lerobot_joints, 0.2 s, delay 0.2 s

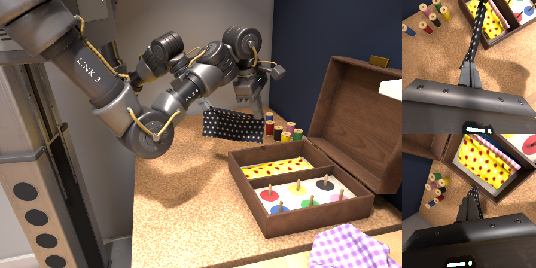R joints 23 -8 -33 100 15 -107 54, 526 -17 174, 26 15 -95, -52 -81 -27, 2. L joints -3 4 -30 134 -20 -99 14, 386 77 174, 49 -19 -85, -54 -83 -13, 2. Torso joints 835. Camera 346 -706 461, 2 90 -44, 100 -5 -6
{"right_j1.pos": 22.9, "right_j2.pos": -8.0, "right_j3.pos": -32.5, "right_j4.pos": 100.2, "right_j5.pos": 15.2, "right_j6.pos": -106.7, "right_j7.pos": 54.0, "right_grip.pos": 2, "left_j1.pos": -2.6, "left_j2.pos": 3.8, "left_j3.pos": -29.6, "left_j4.pos": 134.0, "left_j5.pos": -20.0, "left_j6.pos": -99.0, "left_j7.pos": 13.9, "left_grip.pos": 2, "t1.pos": 834.7}

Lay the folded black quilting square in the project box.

{"right_j1.pos": 28.7, "right_j2.pos": -11.5, "right_j3.pos": -26.6, "right_j4.pos": 89.3, "right_j5.pos": 16.9, "right_j6.pos": -104.7, "right_j7.pos": 33.6, "right_grip.pos": 3, "left_j1.pos": 4.9, "left_j2.pos": 0.1, "left_j3.pos": -33.5, "left_j4.pos": 126.3, "left_j5.pos": -22.8, "left_j6.pos": -101.7, "left_j7.pos": 36.1, "left_grip.pos": 4, "t1.pos": 834.0}
